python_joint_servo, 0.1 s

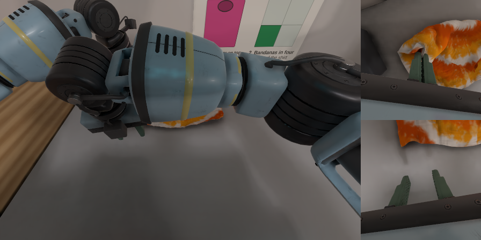R joints 131 -8 -86 82 -103 95 80, 503 125 52, 30 -3 -95, 15 -99 7, 44. L joints 127 24 -76 68 83 -80 11, 707 127 82, 31 -25 -92, -54 -84 4, 2. Torso joints 258. Base. Head 0 45. Camera 240 0 360, 71 0 -71, 0 -100 0
right.servo_j([2.292, -0.138, -1.502, 1.437, -1.798, 1.665, 1.398])
right.gripper.move(0.044)
left.servo_j([2.210, 0.426, -1.329, 1.195, 1.451, -1.394, 0.192])
left.gripper.move(0.002)
torso.move(0.258)
base.move(0.000, 0.000, 0.000)
head.move(0.000, 0.785)

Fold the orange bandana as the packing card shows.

right.servo_j([2.294, -0.136, -1.500, 1.439, -1.797, 1.666, 1.399])
left.servo_j([2.226, 0.399, -1.356, 1.182, 1.462, -1.380, 0.211])
left.gripper.move(0.000)
base.move(0.000, 0.012, 0.000)
